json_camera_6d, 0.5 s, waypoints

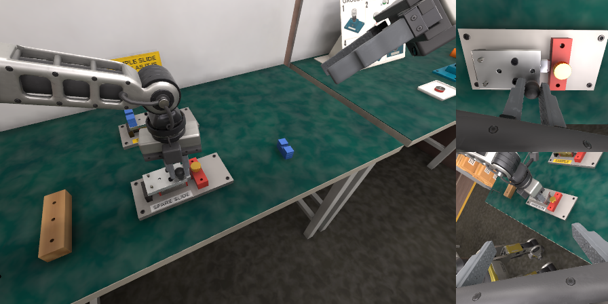R 145 -114 291, -74 47 48, 31 -39 87, 110. L -111 44 495, 0 69 73, 97 -17 16, 21. Base. Camera 1285, 0 -69 -73
{"right": {"position": [0.145, -0.114, 0.291], "rotation": [-0.593, -0.793, -0.140, 0.313, -0.387, 0.867], "gripper": 0.110}, "left": {"position": [-0.111, 0.044, 0.495], "rotation": [-0.234, -0.707, 0.667, 0.972, -0.171, 0.160], "gripper": 0.021}, "base": [0.000, 0.000, 0.000]}

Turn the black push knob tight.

{"right": {"position": [0.145, -0.114, 0.290], "rotation": [-0.593, -0.793, -0.140, 0.313, -0.387, 0.867], "gripper": 0.110}, "left": {"position": [-0.112, 0.044, 0.494], "rotation": [0.782, -0.453, 0.427, 0.623, 0.567, -0.539], "gripper": 0.000}, "base": [0.000, 0.000, 0.000]}
